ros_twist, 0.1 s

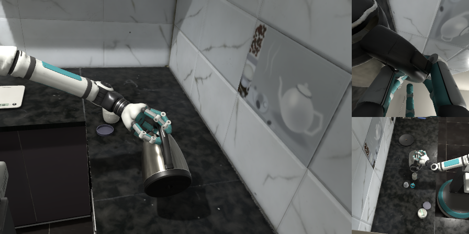R -56 -633 278, -65 -71 -26, -62 30 72, 38, tips 0 -7 141, 26 -13 145, 15 20 153, -30 39 148, -10 -3 146. Camera -779 -377 854, 78 -31 -55, -29 -95 12

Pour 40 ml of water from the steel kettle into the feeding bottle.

twist: {linear: {x: 0.000, y: 0.000, z: 0.000}, angular: {x: 0.00, y: 0.00, z: 0.00}}
gripper: {position: 0.035}
thumb: {thumb_x: 0.000, thumb_y: 0.000, thumb_z: 0.000}
index: {index_x: 0.000, index_y: 0.000, index_z: 0.000}
middle: {middle_x: 0.000, middle_y: 0.000, middle_z: 0.000}
ring: {ring_x: 0.000, ring_y: 0.000, ring_z: 0.000}
little: {little_x: 0.000, little_y: 0.000, little_z: 0.000}
